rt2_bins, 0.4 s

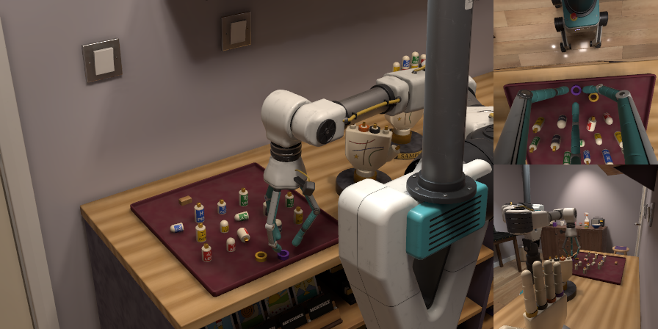R 424 -75 45, 0 0 -100, 59 81 0, 34, tips 0 -23 199, 20 12 199, -20 11 200. Base. Camera -454 647 873, 71 -51 -49, -58 -81 -1

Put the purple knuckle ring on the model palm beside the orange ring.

0 128 128 115 128 128 128 205 128 128 128 128 128 128 128 128 128 128 128 128
